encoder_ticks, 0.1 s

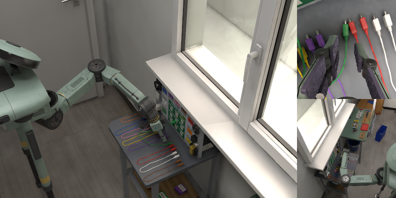R joints -26 98 91 108 -80 -76 -60, 720 -266 839, 31 -15 -94, -43 -90 0, 25. Torso joints 618. Base. Camera -63 -1390 2361, 39 63 -68, 84 -54 -1
1757,3161,3081,3282,1141,1180,1367,25,618,0,0,2048

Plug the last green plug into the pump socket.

1749,3142,3098,3268,1142,1219,1472,27,618,0,0,2048
